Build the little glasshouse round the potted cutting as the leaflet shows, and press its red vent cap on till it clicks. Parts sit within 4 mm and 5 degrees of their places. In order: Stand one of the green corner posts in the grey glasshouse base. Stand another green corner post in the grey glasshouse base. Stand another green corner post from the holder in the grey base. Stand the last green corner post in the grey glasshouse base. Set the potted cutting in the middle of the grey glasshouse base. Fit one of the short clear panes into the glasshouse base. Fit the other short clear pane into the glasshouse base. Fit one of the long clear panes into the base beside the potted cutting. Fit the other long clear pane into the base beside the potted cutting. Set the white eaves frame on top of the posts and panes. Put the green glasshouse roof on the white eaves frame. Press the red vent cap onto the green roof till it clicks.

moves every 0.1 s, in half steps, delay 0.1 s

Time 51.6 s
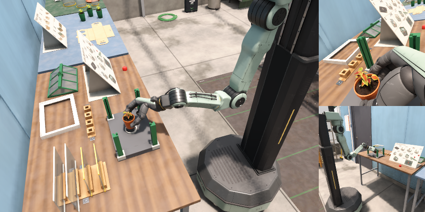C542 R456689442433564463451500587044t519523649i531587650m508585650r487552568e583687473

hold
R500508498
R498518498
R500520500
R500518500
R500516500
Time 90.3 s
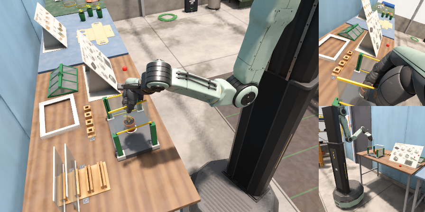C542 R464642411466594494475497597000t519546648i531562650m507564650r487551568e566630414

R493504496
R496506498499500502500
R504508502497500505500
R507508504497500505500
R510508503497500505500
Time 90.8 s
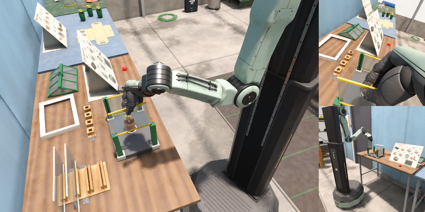C542 R464644411464593493475497597000t519546648i531562650m507564650r487551568e567630414

R510510503499500506500
R510510503499500506500
R506506501
hold
hold
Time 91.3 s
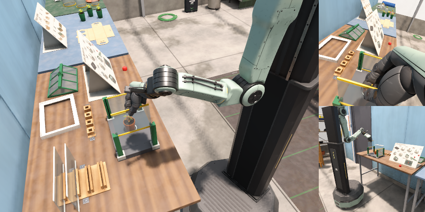C542 R466646412461592492475497597000t519546648i531562650m507564650r487551568e573631416

R500516500i496488495m500492496
R500532500
R502544501
R502548501
R502552501
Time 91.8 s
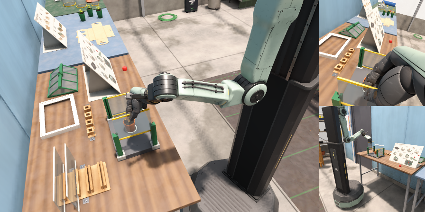C542 R466654412461592492475497597000t519546648i530562650m508564650r487551568e575631417

R500552500
R500552500
R500550500
R500548500
R502544501
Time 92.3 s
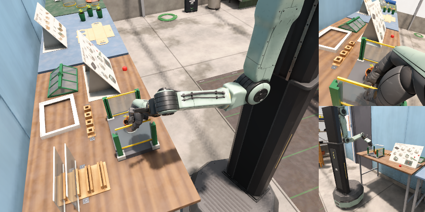C542 R466668412461592492475497597000t519546648i530562650m508564650r487551568e579631419

R502534501
R500522500
R500510500
hold
hold
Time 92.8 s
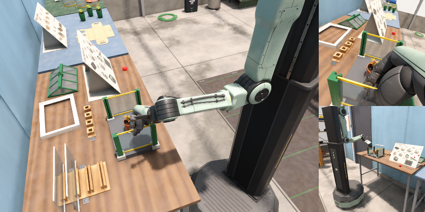C542 R466675412460592492475497597000t519546648i530562650m508564650r487551568e580631419

R500502500t502515495i498491496m500494497
Rt501505499i499497499m500498499
Rt500499500i500501500m500501500
hold
Rt500499500i500501500m500501500
R500502500i500501500m500501500
Rt500498500i500503500m500503500
Rt500493500i500508500m500507500r500499503
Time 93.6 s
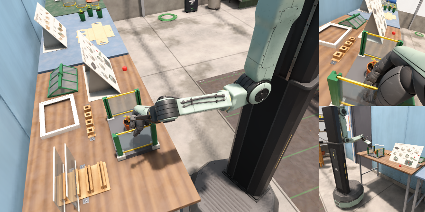C542 R466675412461592492475498597003t519543649i530565650m508566650r487551568e580631419

Rt500492500i500510500m500508500r500498507
Rt500495500r500497508
Rt500499500r500498508
hold
Rr500500503
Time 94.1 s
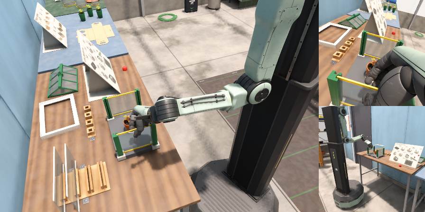C542 R466675412461592492475497597019t519536649i530575650m508575650r487548577e580631419

hold
Rt500501500r500500501
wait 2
R500482500
R498460499500498500500
R495446497501492498500
R489442494503486495500
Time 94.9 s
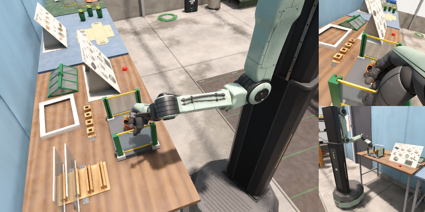C542 R466671412461592492474498597018t519538649i530575650m508575650r487548579e579631419

R476454485504476493500
R463470476505468491500
R454480471507466490500
R451488469509466491500
R450492466509464491500
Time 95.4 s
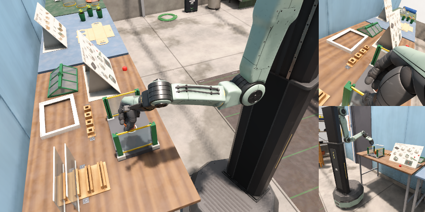C542 R458660407470595488452496588018t519538649i530575650m508575650r487548579e572631417

R451494465508464493500
R451496465508466493500
R451498465510466494500
R449500464510466494500
R449500464511466492500
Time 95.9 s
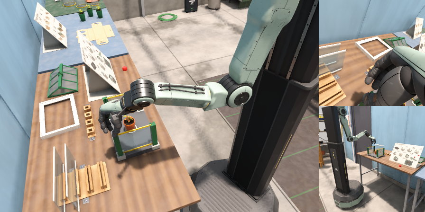C542 R445659397482598489425494566018t519538649i530575650m508575650r487548579e560629413

R448500465513466493500
R449500464512466495500
R452502463509466496500
R451502465511466497500
R449504464511466497500
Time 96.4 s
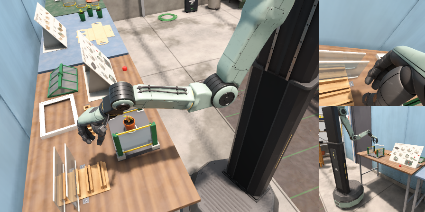C542 R431659387492600496407494537018t519538649i530575650m508575650r487548579e545624408

R450504462511466497500
R451506465513466498500
R451508465513466498500
R454510464510466498500
R454512467510466498500
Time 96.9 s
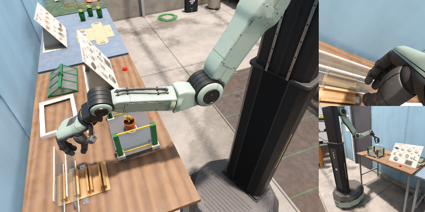C542 R417661378495600506400495504018t519538649i530575650m508575650r487548579e531617404

R459516471511466501500
R461522475510468503500
R472534485508474502500
R482540495506480501500
R493540501502488501500
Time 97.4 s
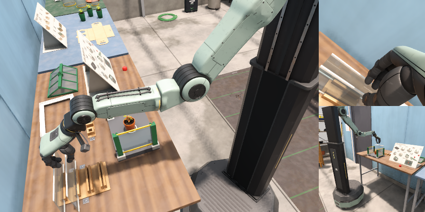C542 R406667371493599515404497473018t519538649i530575650m508575650r487548579e520608401

R498534504
R502526505
R503520504
R503518504
R504518505
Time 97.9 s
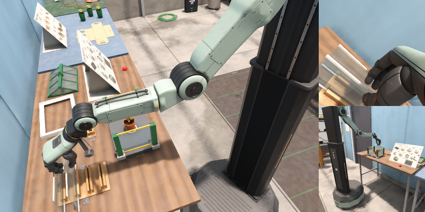C542 R405675371491598515405497468018t519538649i530575650m508575650r487548579e518607401

R502520505
R500518504
hold
R500502500
hold
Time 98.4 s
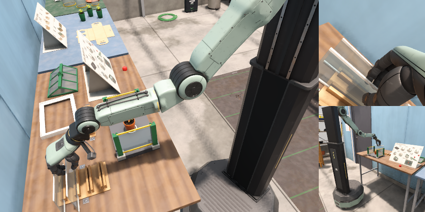C542 R405680372491598515405497468018t519538649i530575650m508575650r487548579e518607401

hold
Rt500502500i500497500m500498500
Rt500506500i500494500m500495500
Rm500495500
Rt500505500i500494500m500495500
Rt500505500i500494500m500495500
Rt500505500i500494500m500495500
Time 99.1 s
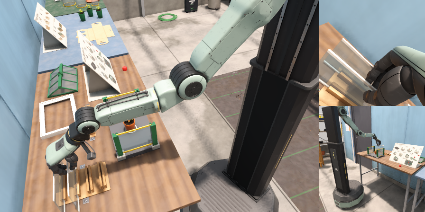C542 R405680372491598515405497468007t519543649i530569650m508569650r487548579e518607401

Rt500505500i500494500m500494500
Rt501505498i500497498m500498498
Rt501513495i499494497m499496497r500501497
Rt502520491i498491495m499493495r500500496
R500498500t502520492i497490496m499492496
